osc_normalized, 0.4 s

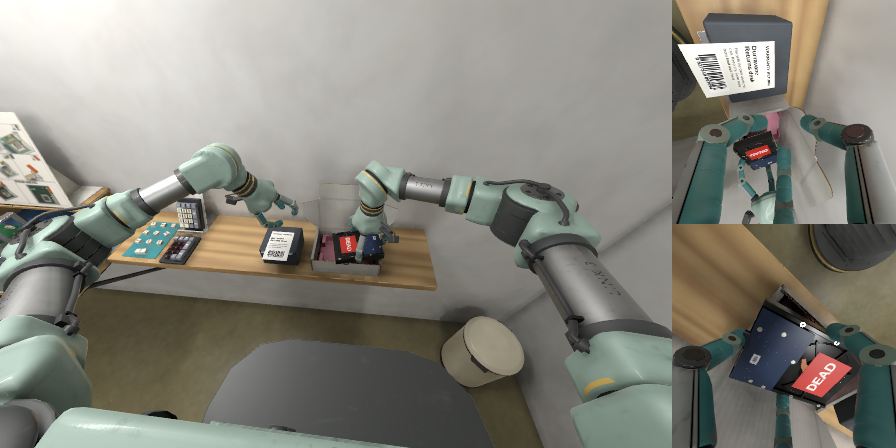R 552 -39 107, 7 0 -100, -19 98 -1, 103, tips 0 -53 148, 55 29 147, -56 30 147. L 571 208 189, 35 -35 -87, 84 52 13, 44, tips 0 30 147, 26 -15 147, -26 -15 147. Base. Head 6 46. Camera 108 10 644, 69 7 -72, 10 -100 0

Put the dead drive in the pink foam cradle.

[0.055, 0.175, -0.021, 0.022, -0.004, -0.181, -0.24, 0.000, -0.010, -0.004, -0.006, 0.010, -0.006, 0.006, 0.004, -0.006, 0.202, -0.064, 0.005, 0.013, -0.086, -0.096, 0.38, 0.000, 0.000, 0.000, 0.000, 0.000, 0.000, 0.000, 0.000, 0.000, 0.000, 0.000, 0.000, 0.000, 0.000]
